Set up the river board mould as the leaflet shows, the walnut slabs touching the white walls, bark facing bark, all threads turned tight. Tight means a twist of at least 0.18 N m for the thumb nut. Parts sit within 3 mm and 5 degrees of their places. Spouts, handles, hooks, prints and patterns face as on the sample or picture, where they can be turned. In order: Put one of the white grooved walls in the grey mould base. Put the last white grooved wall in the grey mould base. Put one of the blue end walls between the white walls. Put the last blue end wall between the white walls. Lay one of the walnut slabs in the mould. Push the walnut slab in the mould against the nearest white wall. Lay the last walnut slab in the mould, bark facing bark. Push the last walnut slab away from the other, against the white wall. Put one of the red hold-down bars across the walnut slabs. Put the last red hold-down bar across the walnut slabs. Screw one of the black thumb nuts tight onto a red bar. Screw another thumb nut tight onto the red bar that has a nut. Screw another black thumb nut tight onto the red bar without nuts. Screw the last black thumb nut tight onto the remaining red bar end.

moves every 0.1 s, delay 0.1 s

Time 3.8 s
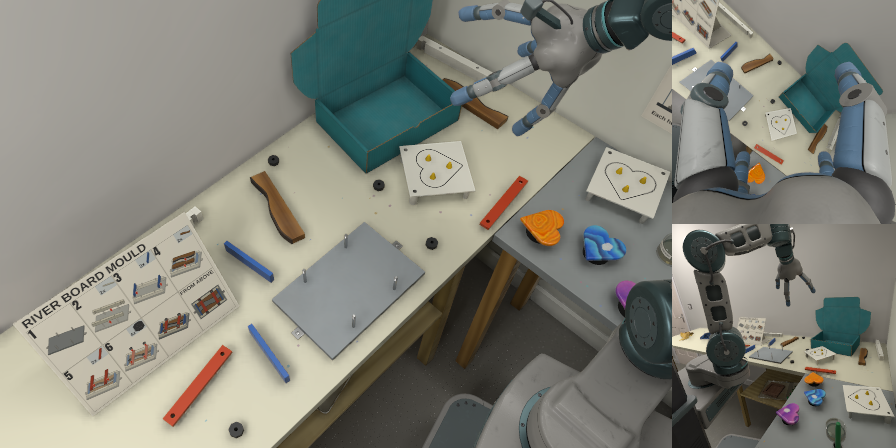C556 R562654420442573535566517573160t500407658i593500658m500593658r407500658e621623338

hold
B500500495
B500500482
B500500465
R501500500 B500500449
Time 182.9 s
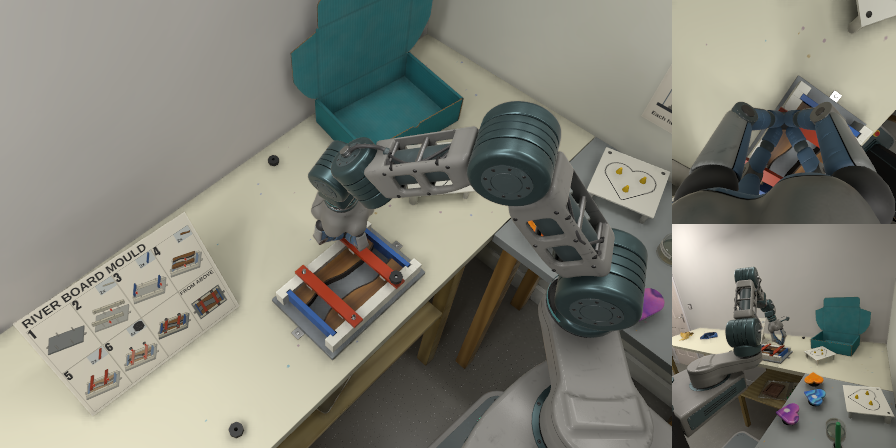C556 R507742409505597524556517419010t500488654i512500655m500517656r484500656e556638367

R500501499t500508495i485500491m499481489r518500490
Rt500510494i482500489m499478487r521500488
R499501499t500508495i485500491m499481489r518500490
R499501500t500507496i487500492m499482490r516500491
R500501500m499482490
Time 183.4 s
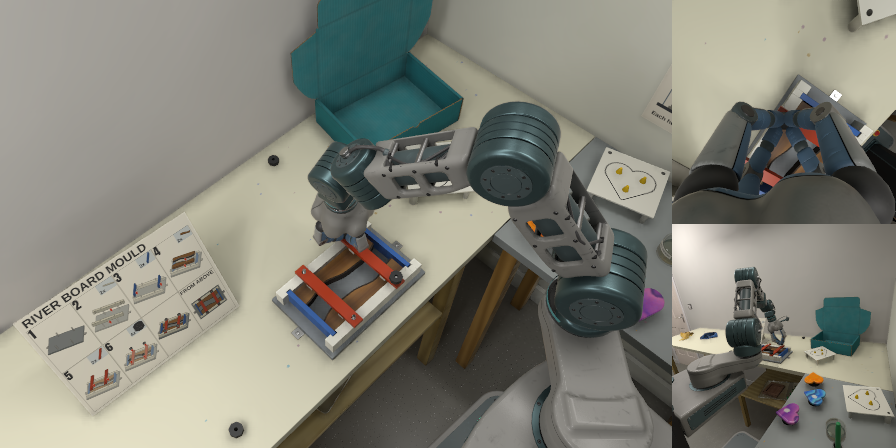C556 R507742408505597524556517419010t500488654i512500655m500517656r484500656e556638367

R500502500m499482490
R500503500m499482490
R500503500m499482490
R500502500m499482490
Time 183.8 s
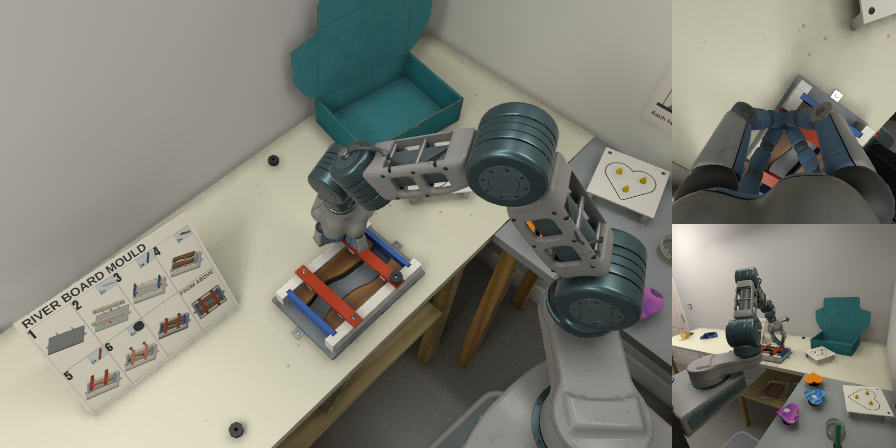C556 R507743408505597524556517419010t500488654i512500655m500517656r484500656e556639367

R500502500t500508495i485500491m499481489r518500490
R500503500m499481489
Rt500510494i483500489m499478487r521500488
R500500500t500513493i479500486m499474484r524500485
Rm499474484
Rm498475484
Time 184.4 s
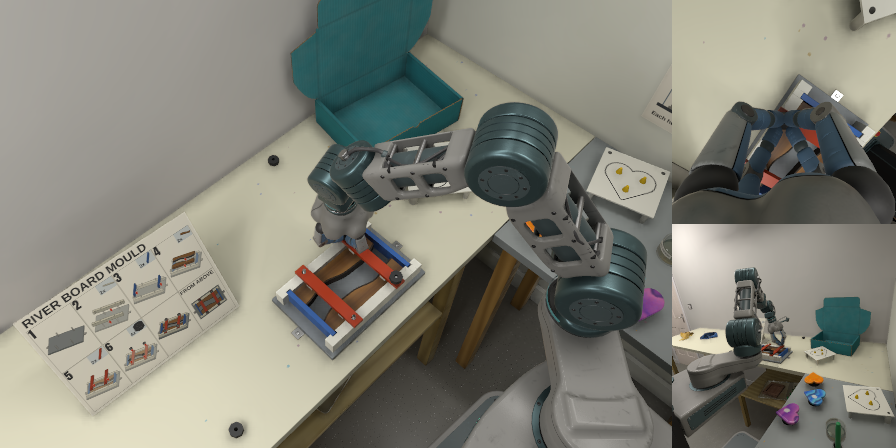C556 R507743408505597524556517419010t500488654i512500655m500517656r484500656e556639367

Rt500513492m498475484
Rm498475484
Rm498475484
Rt500507496i488500493m499486492r514500493
Rt500501499i499500499m500499499r501500499
Rt500498500i502500500m500502500r498500500
Rt500496500i504500500m500503500r497500500
Rt500491501i510500501m500507500r493500500
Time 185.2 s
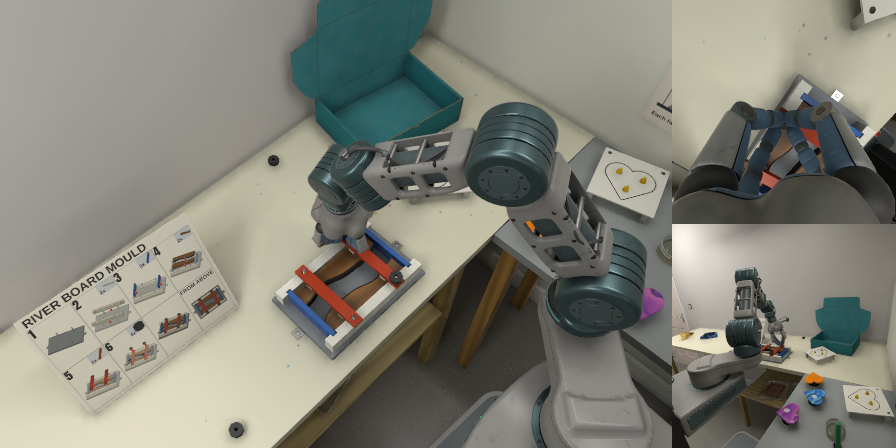C556 R507743408505597524556517419013t500487654i513500654m500519656r481500656e556639367

Rt500490502i512500502m500509501r491500501
Rt500491502m500507501r494500501
Rt500494502i506500502m500503501
hold
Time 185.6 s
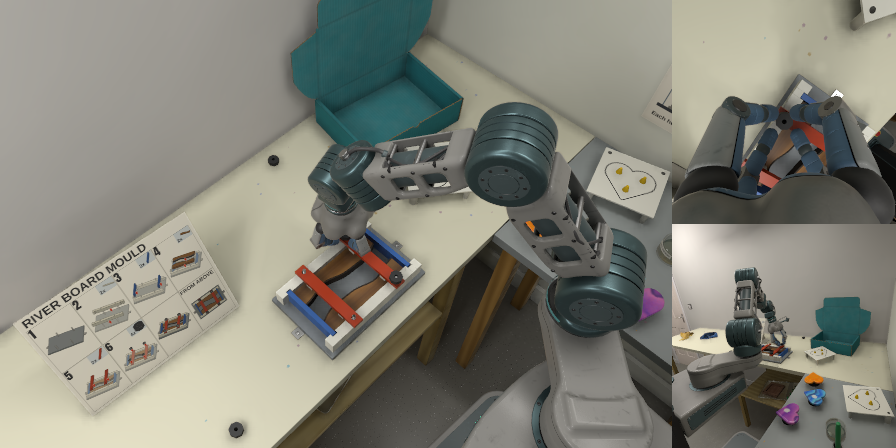C556 R507743408505597524556517419030t500477656i524500656m500526656r474500657e556639367

R500500500498500501500t500498501m500500501
R500500501495500502500
R501500502492500502500
R501501502490500502500
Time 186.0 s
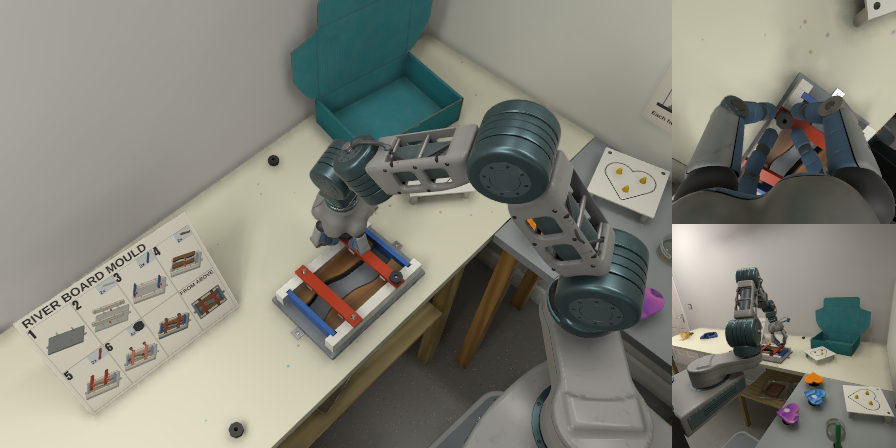C556 R507743408504598521556515418035t500474657i526500657m500527657r474500657e556639368

R501502502489500503500
R501502502489500503500
R501502502491500503500
R501502501494500502500
